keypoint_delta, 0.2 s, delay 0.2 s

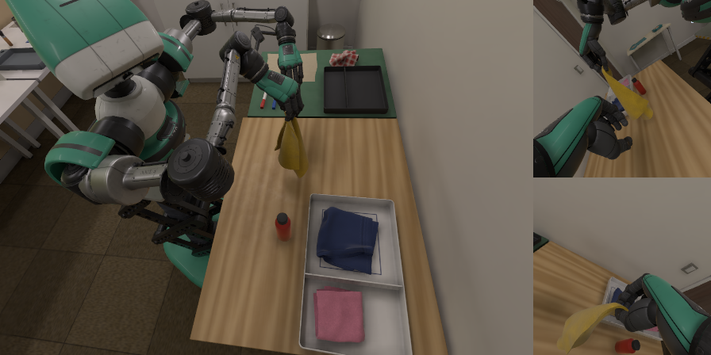R 11 523 588, 10 99 -2, 94 -10 -33, 0, tips 15 41 123, 21 56 125, 4 56 124, -13 51 122, -27 54 109. L 7 599 797, 0 97 -25, -8 25 96, 20, tips 15 -29 125, 21 -64 125, 4 -64 126, -13 -65 121, -28 -67 109. Base. Camera 876, -8 82 57, 99 10 0

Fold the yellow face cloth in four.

R522489495499501508495502500t501509497i499492497m500499500r500501500l500500500 L515506506466498490490495486t500502500i500497500m500498500r500497500l500497500 B500500500
